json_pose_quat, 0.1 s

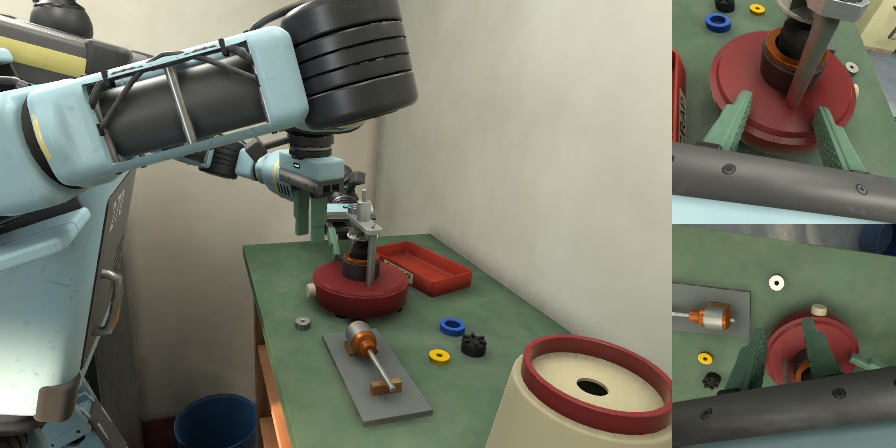R 369 -30 162, 0 1 -100, -36 93 0, 34. L 488 106 66, -7 -89 -45, -100 8 0, 60. Base. Camera 221 -726 399, 25 92 -30, 97 -25 3
{"right": {"position": [0.369, -0.030, 0.162], "rotation": [0.003, -0.184, 0.983, 0.002], "gripper": 0.034}, "left": {"position": [0.488, 0.106, 0.066], "rotation": [0.384, 0.576, -0.629, 0.354], "gripper": 0.060}, "base": [0.000, 0.000, 0.000]}

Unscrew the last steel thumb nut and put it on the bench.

{"right": {"position": [0.390, -0.009, 0.185], "rotation": [0.001, 0.026, 1.000, 0.000]}, "left": {"position": [0.487, 0.106, 0.057], "rotation": [0.376, 0.577, -0.634, 0.352]}}
